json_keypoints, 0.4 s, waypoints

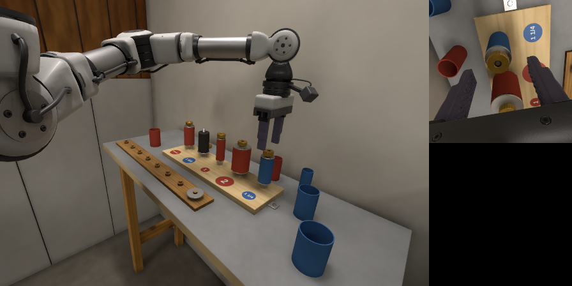R 639 -279 156, 0 0 -100, -94 35 0, 61. Base. Camera 137 -335 327, 86 36 -35, 40 -92 4
{"arm": {"points": [638.4, -279.7, 275.6, 677.2, -293.4, 155.8, 600.8, -265.2, 155.5]}, "base": [0.0, 0.0, 0.000]}

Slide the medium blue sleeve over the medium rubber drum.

{"arm": {"points": [598.5, -362.4, 255.6, 637.1, -376.1, 135.7, 560.5, -348.4, 135.6]}, "base": [-0.1, 0.4, 0.000]}
